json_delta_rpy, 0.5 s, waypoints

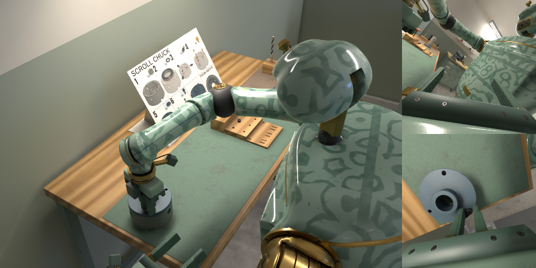R 480 -23 87, 0 -1 -100, -93 38 0, 20. L 301 109 175, -41 -89 21, -75 46 47, 110. Base. Camera 51 568 897, 32 -72 -62, -92 -39 -2

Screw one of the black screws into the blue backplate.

{"right": {"position": {"x": 0.3, "y": 0.9, "z": 0.0}, "rotation": {"roll": 0.2, "pitch": 0.1, "yaw": 64.3}}, "left": {"position": {"x": -0.1, "y": 0.1, "z": 0.1}}, "base": {"forward": 0.0, "left": -0.1, "turn_left": 0.0}}
